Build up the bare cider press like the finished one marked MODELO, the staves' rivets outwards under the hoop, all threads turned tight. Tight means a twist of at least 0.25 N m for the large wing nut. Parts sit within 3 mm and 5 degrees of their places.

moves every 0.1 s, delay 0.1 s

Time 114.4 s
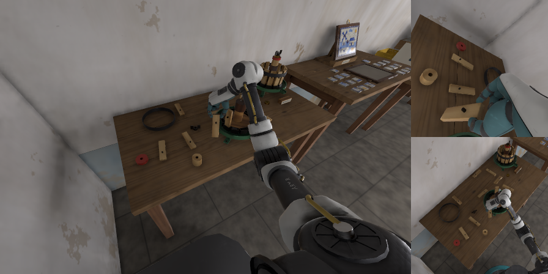C547 R517608385499599511400499501017t515524624i515567626m506544567r490542560l478541554e555599315 E474543

hold
hold
hold
hold
R501497498
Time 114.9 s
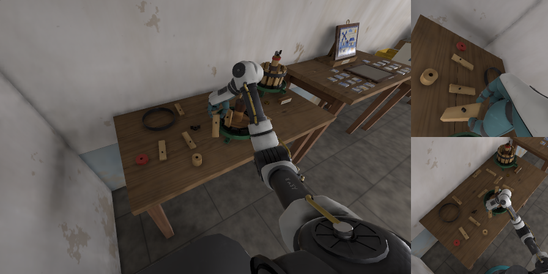C547 R517608385499599511400499501017t515524624i515567626m506544567r490542560l478541554e555599315 E474543

R506494498502502500500
R514491498503505500500
R526485499505508500500
R536480500506510500500
R542478502506512500500
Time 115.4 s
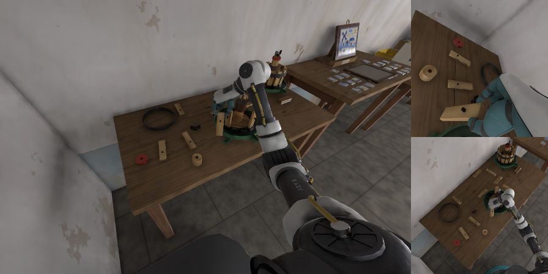C547 R524605385500599516400499508017t515524624i515567626m506544567r490542560l478541554e561599314 E474543

R541480505506512500500
R536486510507513500500
R528492514508512499500
R519499514508511499500
R510503511507508499500
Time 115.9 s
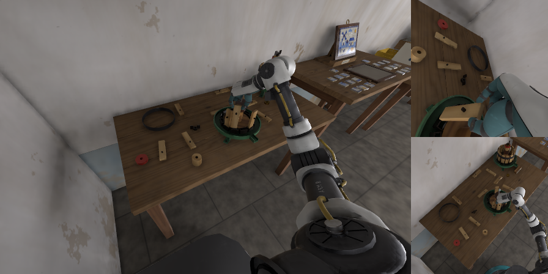C547 R541599391505596527404497529017t515524624i515567626m506544567r490542560l478541554e581593308 E474543

R504506506505505499500
R501505502
hold
hold
hold
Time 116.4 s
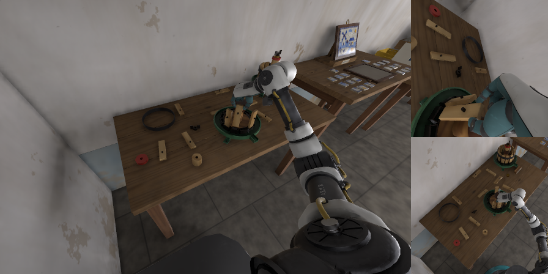C547 R543601393507595531406496533017t515524624i515567626m506544567r490542560l478541554e582594306 E474543

hold
hold
R499498498
hold
hold
hold
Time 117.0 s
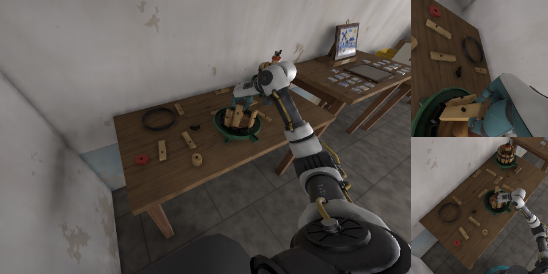C547 R542602393507595531406496533017t515524624i515567626m506544567r490542560l478541554e582594306 E474543

R500500498500499500500
R500503499500497499500
R500506499
R499507499500497500500
R499508498
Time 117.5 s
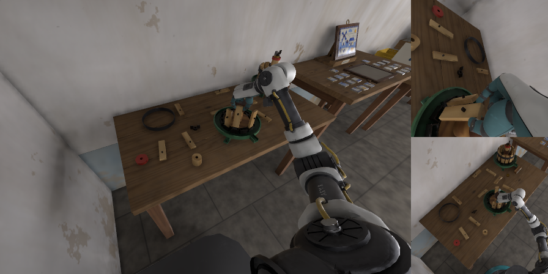C547 R543604393507595531405497530017t515524624i515567626m506544567r490542560l478541554e582595306 E474543

R500508498
R500507499
R500505499
hold
hold
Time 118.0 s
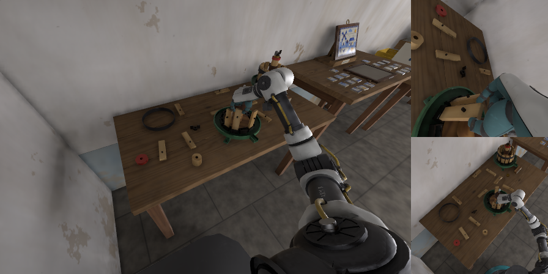C547 R543608393506595531404497529017t515524624i515567626m506544567r490542560l478541554e583596305 E474543

hold
R499500498
R499503498501500499500t499505499i501494498
R499507499
R499509499
R499508499
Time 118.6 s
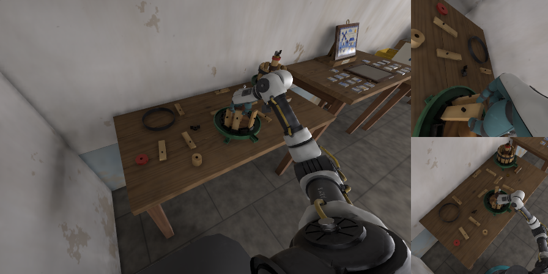C547 R543610393507595532404497529017t514524624i515567625m506544567r490542560l478541554e583597304 E474543

R499506498
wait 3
Rt501504499i501496499
Rt500501500i500499500
Rt500499500i500501500
Rt500497500i500503500
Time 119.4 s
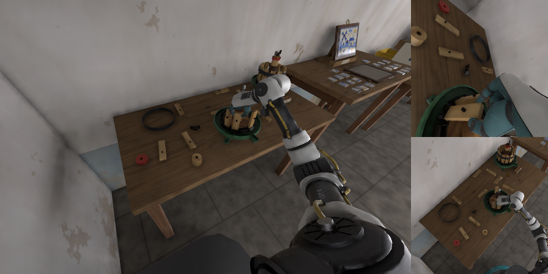C547 R543613393507595532404497529018t515523624i515568625m506544567r490542560l478541554e583598303 E474543

Rt500497500i500503500
hold
Rt500499500i500503500m500500503r500500502l500500502
Rt500501500m500500505
R500497499t500501500
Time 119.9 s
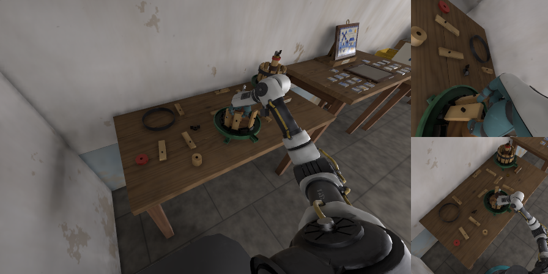C547 R543613393507595532404497529023t514520624i515572625m506544569r490542561l478541555e583598303 E474543

R499491499r500500502l500500502
R498484498m500500501
R492476495499499500500
R484473491497498500500r500499501l500499501
R470478487495495500500m500500501r500499501
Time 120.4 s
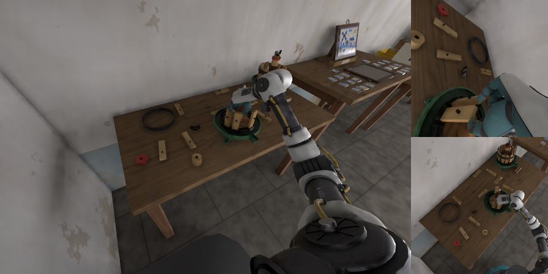C547 R541607392507595531404497528022t515521624i515573625m506544572r490542563l478541557e582597304 E474543

R458489484493493499500m500500502r500499502
R447503483491491499500l501500501
R440513484490490500500r500500502l501499502
R436521487490489501500l501500501
R434524489490489501500l500500501
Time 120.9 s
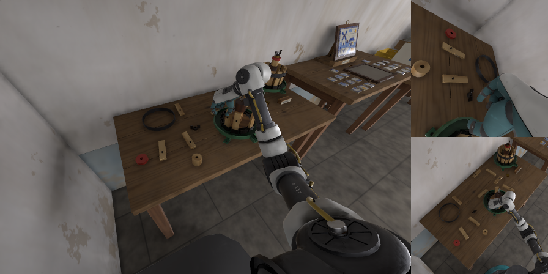C547 R516608385503598518401500514022t515521624i515573625m506544574r490540566l479539559e556603312 E474543

R433527490491489501500
R434527491492490502500
R434527491493490502500
R433526490494489502500
R433524489496489501500
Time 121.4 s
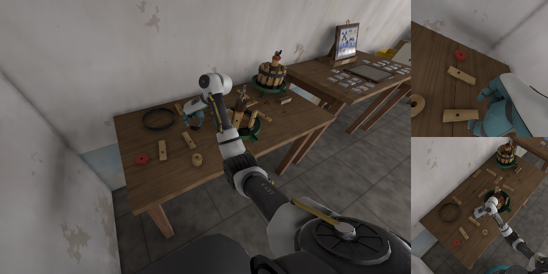C547 R484622381498600504400498496022t515521624i515573625m506544574r490541566l478539560e526603312 E474543

R433524487497489500500
R435523486498489499500
R440521485499490499500
R452516486500491499500
R467510489501494499500
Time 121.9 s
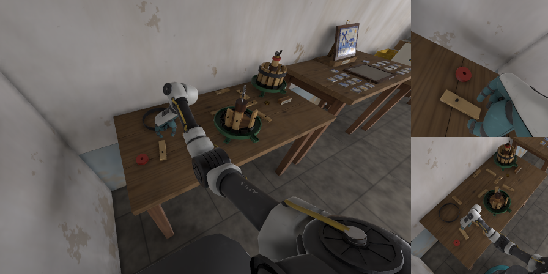C547 R456633375499600499402499479022t515521624i515573625m506544574r490541566l478539560e506595310 E474543

R483504494
hold
hold
hold
R500498499500500500500
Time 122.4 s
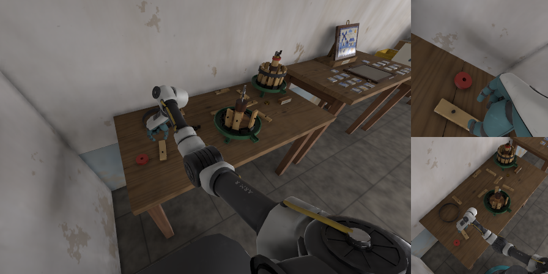C547 R452634374500600500403500477022t515521624i515573625m506544574r490541566l478539560e503594309 E474543

R500499498t501496500i500503500
R501501493
R503506487i500503500
R505514478t500499500
R507523472
R506531472
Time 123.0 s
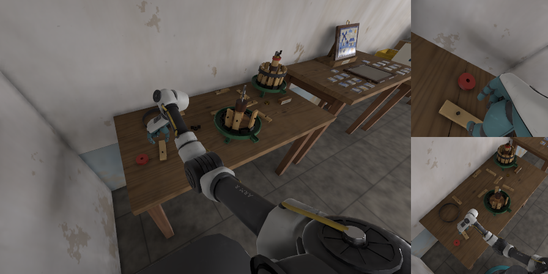C547 R453638368500600500403500477028t515517624i515576625m506544574r490541566l478539560e504603303 E474543

R505533478
R502530487499499500500
R501525493
R500517498
R500510499
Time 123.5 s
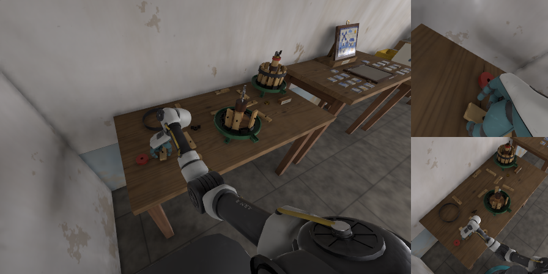C547 R455652361500600499403500476028t515517624i515576625m506544574r490541566l478539560e506609297 E474543

R500503499
hold
hold
Rt500505500i500495500
hold
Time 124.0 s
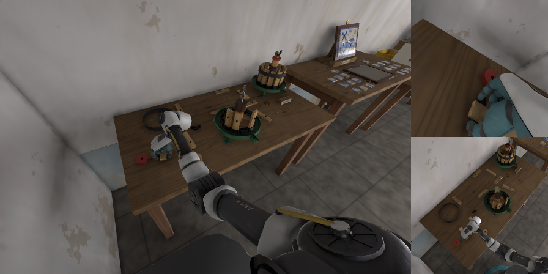C547 R455654361500600499403500476026t515518624i515575625m506544574r490541566l478539560e506610297 E474543

Rt500505500i500495500
Rt500504500i500495500
Rt500504500i500495500
Ri500495500
Rt500499500i500499500
